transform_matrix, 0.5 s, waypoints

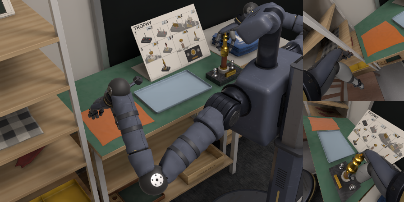R 470 -348 941, -15 30 -94, 88 47 1, 32, tips 14 22 124, 24 70 125, 6 70 125, -10 43 56, -22 41 51. L 407 454 1009, 0 0 -100, -100 0 0, 96, tips 15 12 123, 21 -106 124, 4 -106 125, -13 -107 122, -28 -104 102. Base. Camera -546 1112 1918, 59 -55 -59, -71 -70 -6
right matrix: -0.445 0.883 -0.148 0.470 0.832 0.469 0.296 -0.348 0.331 0.008 -0.944 0.941; gripper: 0.032; thumb: 0.014 0.022 0.124; index: 0.024 0.070 0.125; middle: 0.006 0.070 0.125; ring: -0.010 0.043 0.056; little: -0.022 0.041 0.051
left matrix: 0.000 -1.000 0.000 0.407 -1.000 0.000 0.000 0.454 0.000 0.000 -1.000 1.009; gripper: 0.096; thumb: 0.015 0.012 0.123; index: 0.021 -0.106 0.124; middle: 0.004 -0.106 0.125; ring: -0.013 -0.107 0.122; little: -0.028 -0.104 0.102
base: 0.000 0.000 0.000

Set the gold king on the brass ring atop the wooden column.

right matrix: 0.302 0.947 0.113 0.467 0.895 -0.322 0.307 -0.347 0.327 0.008 -0.945 0.938; gripper: 0.018; thumb: 0.019 0.058 0.111; index: 0.021 0.051 0.119; middle: 0.006 0.053 0.119; ring: -0.011 0.042 0.056; little: -0.021 0.041 0.051
left matrix: 0.000 -1.000 0.000 0.407 -1.000 0.000 -0.001 0.454 0.001 0.000 -1.000 1.009
base: 0.000 0.000 -0.001
